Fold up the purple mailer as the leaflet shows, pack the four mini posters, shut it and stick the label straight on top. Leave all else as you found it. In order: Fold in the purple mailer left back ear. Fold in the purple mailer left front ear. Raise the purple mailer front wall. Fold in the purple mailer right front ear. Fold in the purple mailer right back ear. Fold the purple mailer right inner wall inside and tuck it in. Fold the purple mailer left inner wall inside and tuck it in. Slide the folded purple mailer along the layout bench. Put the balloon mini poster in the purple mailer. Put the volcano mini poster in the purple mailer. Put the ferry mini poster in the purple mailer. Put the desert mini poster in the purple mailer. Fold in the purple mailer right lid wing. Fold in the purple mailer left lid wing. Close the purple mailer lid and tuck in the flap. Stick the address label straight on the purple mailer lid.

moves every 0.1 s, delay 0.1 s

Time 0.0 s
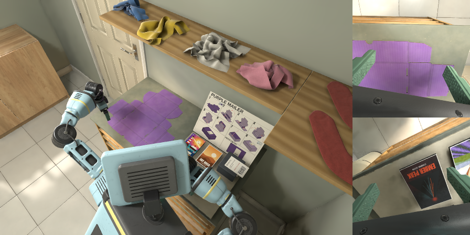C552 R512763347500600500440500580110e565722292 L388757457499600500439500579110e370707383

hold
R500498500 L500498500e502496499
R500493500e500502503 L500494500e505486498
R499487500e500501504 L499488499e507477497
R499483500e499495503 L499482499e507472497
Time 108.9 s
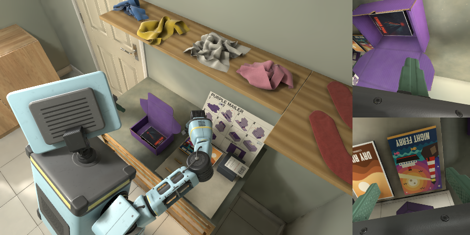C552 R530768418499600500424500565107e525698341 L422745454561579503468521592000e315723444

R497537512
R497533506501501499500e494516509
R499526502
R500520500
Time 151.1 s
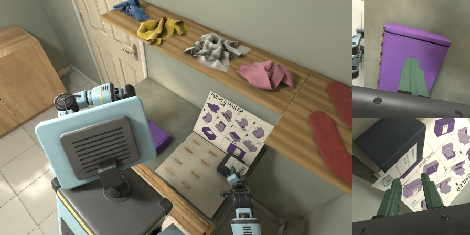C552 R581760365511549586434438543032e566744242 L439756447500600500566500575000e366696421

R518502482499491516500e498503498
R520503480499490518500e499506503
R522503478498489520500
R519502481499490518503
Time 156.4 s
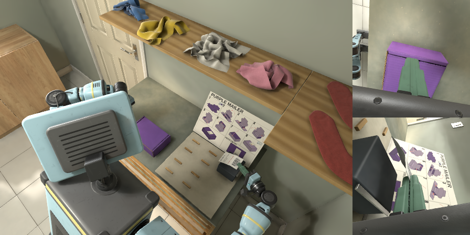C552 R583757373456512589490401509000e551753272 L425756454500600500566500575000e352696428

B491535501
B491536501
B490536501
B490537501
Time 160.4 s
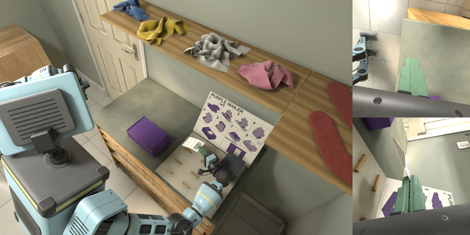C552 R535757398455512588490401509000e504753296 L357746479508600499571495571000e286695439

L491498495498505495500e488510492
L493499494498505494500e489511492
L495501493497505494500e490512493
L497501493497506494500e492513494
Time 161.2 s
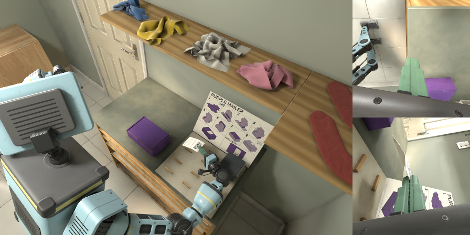C552 R535757398455512588490401509000e504753296 L352746473526596488579486560000e277707434

L509511496495500493500e502526501
L515515497494499492500e507532504
L518518498493498494500e510530506
L521517498492496496500e514528508
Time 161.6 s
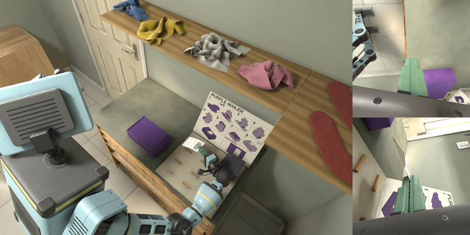C552 R535757398455512588490401509000e504753296 L356751472536591481578481560000e278718434

L527517498492495496500e519529510
L531517497492496497500e523527511
L535517496492496499500e527524513
L539515495492497500500e530520514
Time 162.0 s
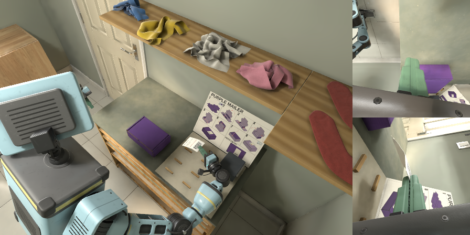C552 R535757398455512588490401509000e504753296 L367759470543586473573485567000e286731438

L542512493493498501500e534517515
L543509492495498503500e536513515
L544507490496499504500e538508515
L545504489497500504500e539504515
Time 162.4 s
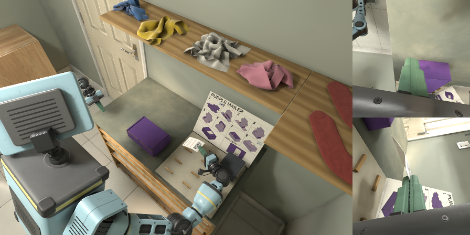C552 R535757398455512588490401509000e504753296 L385765468542584465570494571000e301738445

L544501488498500505500e540500514
L543499487500500506500e540496512
L541496487502501506500e540491511
L538496487503501507500e538488510
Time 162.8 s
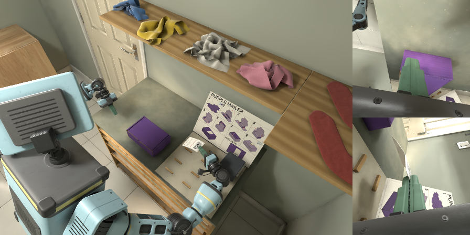C552 R535757398455512588490401509000e504753296 L405766463535586463571502571000e319738451

L535495488504500507500e537486508
L532492489506500507500e535484506
L529492490507500507500e534482505
L527492491507500507500e532481503
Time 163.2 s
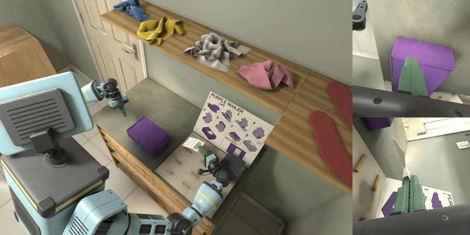C552 R535757398455512588490401508000e504753296 L421763458525591468571506570000e336732455

L525490493508499506500e529479502
L522490493509499505500e526479500
L518492495509499505500e524481499
L517490496508499505500e522480498
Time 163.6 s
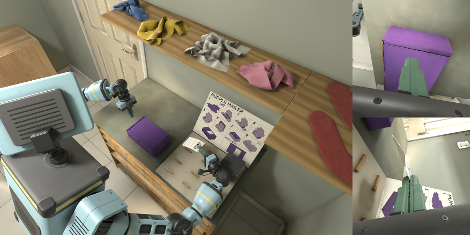C552 R535757398455512588490401509000e504753296 L432760454516597479570504571000e349724456

L515492497508498504500e520481498
L513490498508498503500e517481497
L510492499508499503500e515484497
L509492500507499503500e512485497
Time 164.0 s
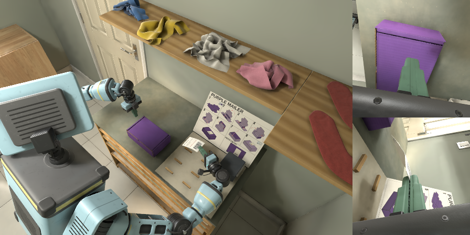C552 R535757398455512588490401509000e504753296 L439755453509599492568500573000e358715455

L508494500506498503500e512488496
L506493500505498502500e508489497
L505495500504499501500e505492498
L503497500503500501500e505495498
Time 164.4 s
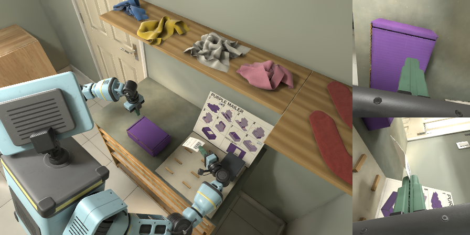C552 R535757398455512588490401508000e504753296 L442752453505600502566495575000e363709453

L503497500503500500500e504495498
L501500500
hold
hold
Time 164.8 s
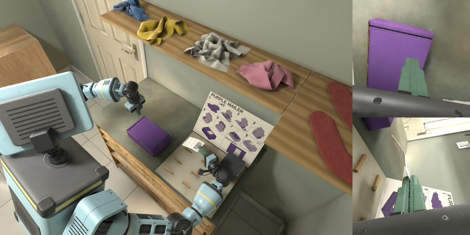C552 R535757398455512588490401509000e504753296 L443751453505600506566493575000e365707452

hold
R497499500499503500500
R493498500497507499500
R486497500494512499500
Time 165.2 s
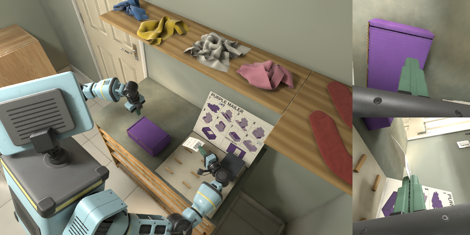C552 R534757398456513589490401509000e504754295 L443751453505600505566493575000e364707453

R481495501493516499500
R479495501493516499500
R480495501493516499500e509474467
R481496501493516499500
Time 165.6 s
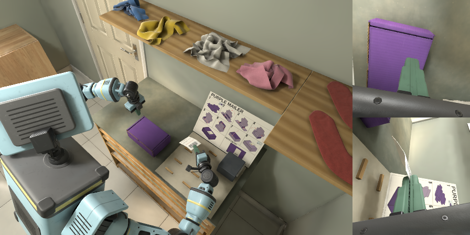C552 R527755399476523594491403521000e503752280 L443751453505600505566493575000e364707453

R484496500494513499500
R487496500496510500500
R488498501496509500500
R488498501496508500500
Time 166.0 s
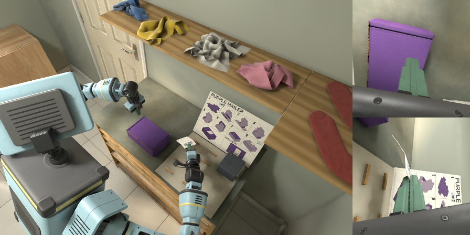C552 R519754399496531595495405531000e507740271 L443751453505600505566493575000e364708453

R488498501496509500500
R484499503497511499500e491526509
R480499506499514498500e484543516
R478499506500515498500e477550523
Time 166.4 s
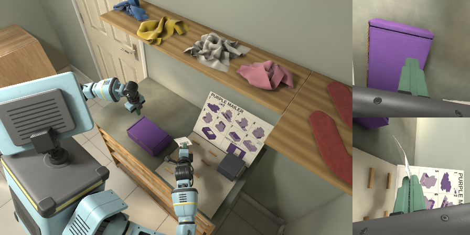C552 R513753400509537593499407537000e506744273 L443751453505600505566493575000e364708453

R474500508502517497500e471553530
R468503512504519497500
R464505514506520496500
R461504515506521496500
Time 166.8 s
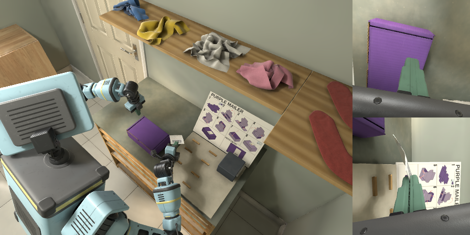C552 R501754403533533588505406534000e494766285 L443751453505600505566493575000e365708453

R459505515506521496500e442540549
R457506516506522495500e439531548
R457505516506522495500e437522545
R456505516507522496500e431515542
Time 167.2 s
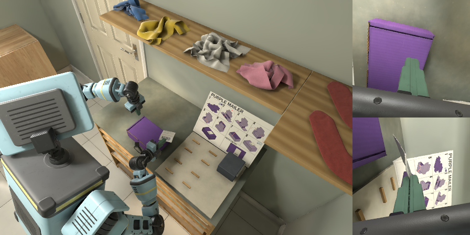C552 R484756410562522575508403522000e469785306 L443751453505600505566493575000e365708453

R456506516507523495500e435506540 L502500499
R456507517506523495500e444496541 L508502496
R460507517505518496500e460490537 L516504492
R469512517503509497500e480490526 L526506487
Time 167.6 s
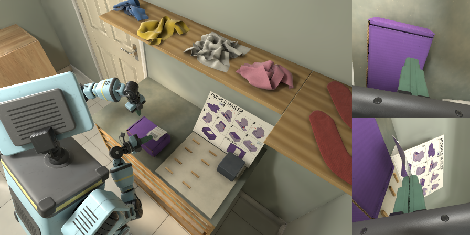C552 R464759417585511551507401510000e441787324 L445751452505600505566493575000e366707452

R479517515e494493516 L535508483
R490519509e499497506 L541509480500499501500
R496519504e500500499 L539515480
R499517501 L530525484
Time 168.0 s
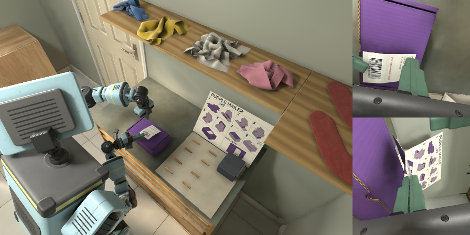C552 R454766423589507544505400507000e436784332 L459755445504600505566494575000e381708445

R500514500 L518533490500500499500
R500507501 L507533496
L501528499
R500500500 L500521500
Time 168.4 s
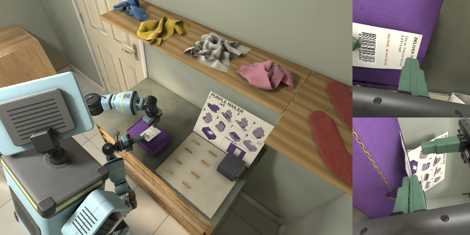C552 R454772423589508545505400507000e436785331 L468768440504600505566494575000e389714439

L500514500
L500507499
hold
L500500500
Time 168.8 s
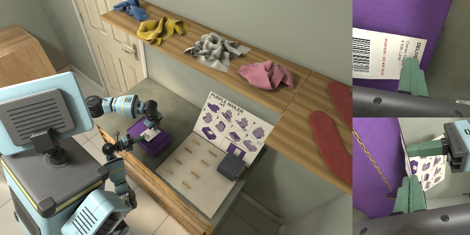C552 R454772423589508545505400507000e436785331 L468774440504600505566493575000e389718438

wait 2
L500502500
L500503500
L500503500
L500503500
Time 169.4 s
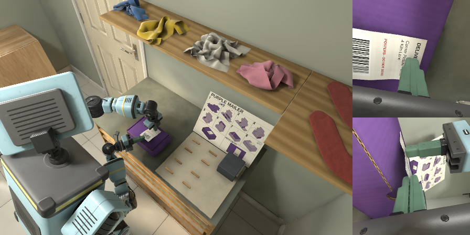C552 R454772423589508545505400507000e436785331 L468775440504600505566493575000e389718438

L500504500
hold
L500503501
hold
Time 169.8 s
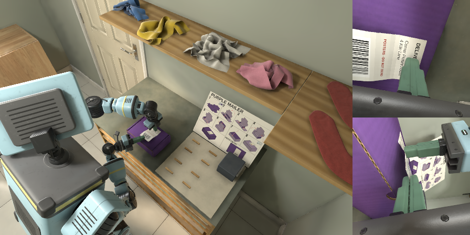C552 R454772423589508545506400507000e436785331 L468776440505600505566493575000e389719438

hold
R500497500500500500514
R499495500 L500504501
R498497498500497500500
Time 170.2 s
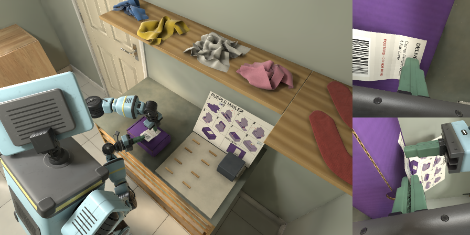C552 R454771423589508545506400507010e436785331 L468776440504600505566493575000e389719438

R495499495500492500500
R492499491500486500500
R489500488500481500496 L500503501
R487504485499478500500e528509463
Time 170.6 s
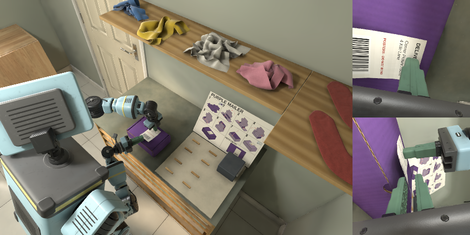C552 R451770421583508555505400508014e439787325 L468776440504600505566493575000e389719438

R486509483498478501489e531506462
R489517487495480502500e528503468
R495523495494485502500e523500476
R503517503496492501500
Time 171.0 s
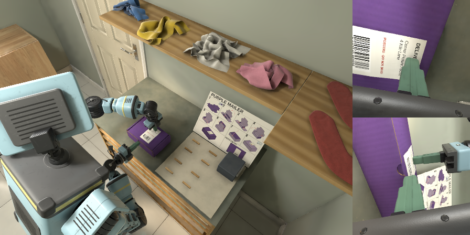C552 R446774414561512578504401513000e451790309 L468776440504600505566493575000e389719438

R508508509498497500500
R506503507499499500500
L500504501
hold
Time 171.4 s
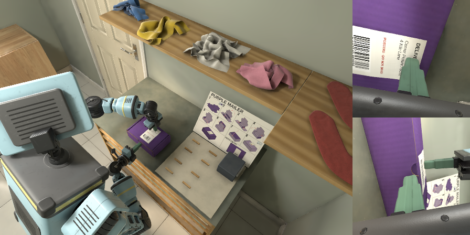C552 R447779416555516582503402517000e455789307 L468776440504600505566493575000e389719438

hold
R501500501
hold
L497503497
L492503491
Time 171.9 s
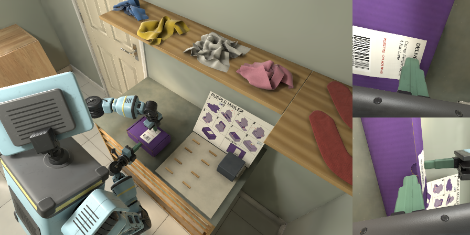C552 R448779416555516582503402517000e455789307 L468776440505600505566493575000e389719438

L487504485
L483505482
L482505480
L482505479
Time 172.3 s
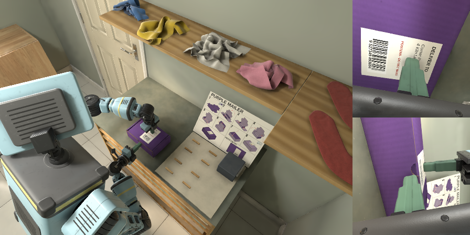C552 R447779416555516582503402517000e455789307 L463776434505600506565492575000e385719441

L483504480
L485505482
L486504485
L487504485
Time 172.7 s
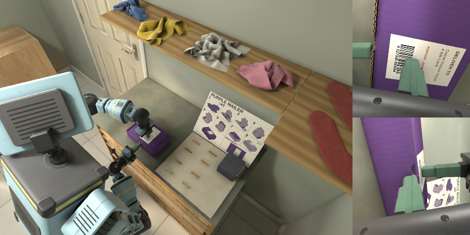C552 R447779416555516582503402517000e455789307 L457776427505600506565492575000e380720444

L488505486
L489504487
L490504490
L494504494
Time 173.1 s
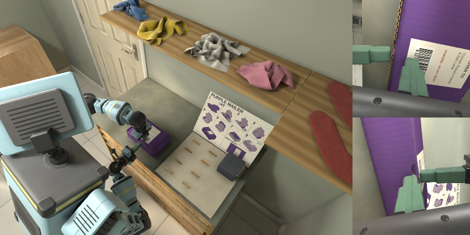C552 R447779416555516582503402517000e455789307 L452776422505600506566492575000e378721446

hold
hold
hold
L499493499499500501510
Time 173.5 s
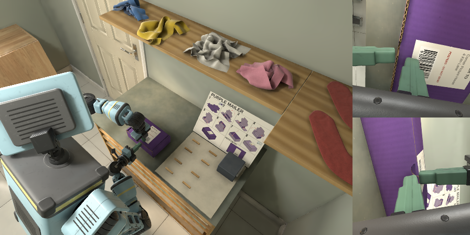C552 R447779416555516582503402517000e455789307 L451776421505600506565492575000e377721446

L497482501499500501525
L489471511
R499500500500500500510 L479468521500500500527
R496499496500500500509 L471468527
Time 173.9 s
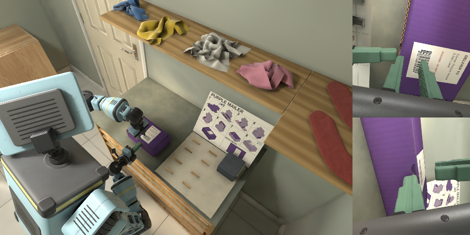C552 R448779416555516582503402517000e455789307 L448767424504600505566493575032e375718448

R493497492500500500517 L469470528500500500517
R493493486 L471473526
R494488481500500500529e501501491 L475477522500500501504
R496484478e503501490 L482484516
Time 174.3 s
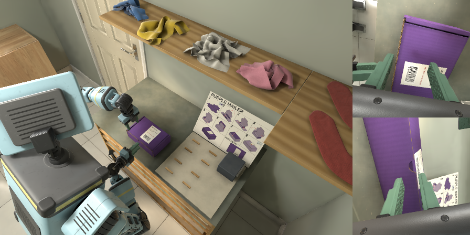C552 R445776412555516582503402517031e454790305 L435755436505600505566493575060e361711454

R497482478500500500517e502501489 L490491509
R497484480e500501490 L496496504
R498487483500500500504e500501492
R499491489e500501495
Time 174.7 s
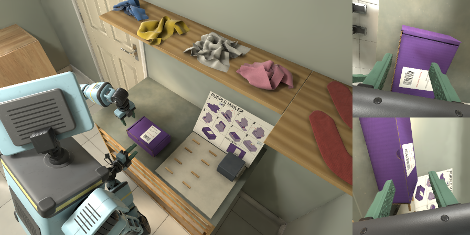C552 R443769402554516582503402517060e455790300 L431751439504600505566493575060e355709455

R500495494e499500497
R500497497e499500499
hold
R500500500
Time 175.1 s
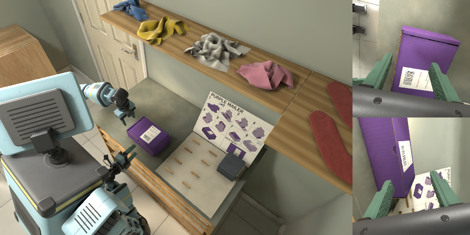C552 R443767400554516582503402517059e455791299 L431751439504600505566493575060e355709455

hold
hold
hold
hold
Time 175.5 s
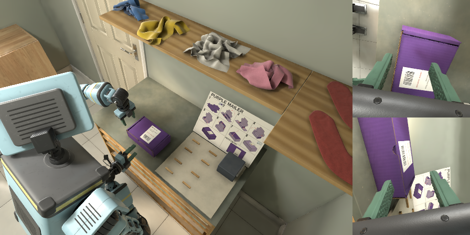C552 R443767400554516582503402517059e455791299 L431751439504600505566493575060e355709455

hold
hold
hold
hold
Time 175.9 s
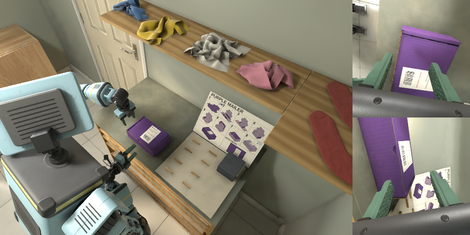C552 R443767400554516582503402517059e455791299 L431751439504600505566493575060e355709455

done
